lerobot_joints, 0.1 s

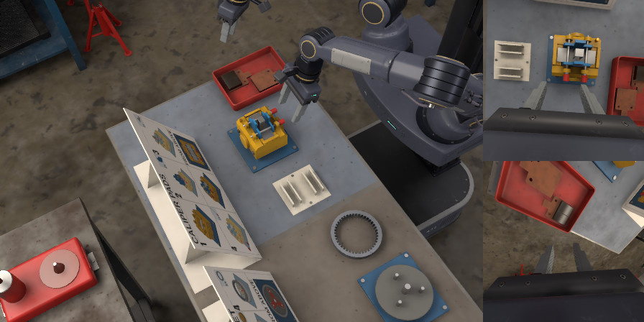R joints 64 30 79 94 125 -71 -104, 497 -340 170, 30 0 -95, 78 58 25, 34. L joints -14 41 39 94 121 -68 73, 469 -41 142, 34 0 -94, -1 -100 0, 60. Torso joints 444. Base. Camera 915 702 1367, -18 -47 -86, -88 47 -7
{"right_j1.pos": 64.3, "right_j2.pos": 30.1, "right_j3.pos": 78.6, "right_j4.pos": 94.1, "right_j5.pos": 124.8, "right_j6.pos": -70.6, "right_j7.pos": -104.1, "right_grip.pos": 31, "left_j1.pos": -14.1, "left_j2.pos": 40.7, "left_j3.pos": 39.3, "left_j4.pos": 93.6, "left_j5.pos": 121.3, "left_j6.pos": -67.7, "left_j7.pos": 73.4, "left_grip.pos": 54, "t1.pos": 444.5, "forward.pos": 0.0, "left.pos": 0.0, "turn_left.pos": 0.0}

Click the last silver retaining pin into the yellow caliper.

{"right_j1.pos": 64.2, "right_j2.pos": 30.1, "right_j3.pos": 78.6, "right_j4.pos": 94.0, "right_j5.pos": 124.7, "right_j6.pos": -70.6, "right_j7.pos": -104.1, "right_grip.pos": 31, "left_j1.pos": -13.6, "left_j2.pos": 37.2, "left_j3.pos": 41.2, "left_j4.pos": 91.4, "left_j5.pos": 124.8, "left_j6.pos": -71.9, "left_j7.pos": 69.9, "left_grip.pos": 54, "t1.pos": 444.4, "forward.pos": 0.0, "left.pos": 0.0, "turn_left.pos": 0.0}
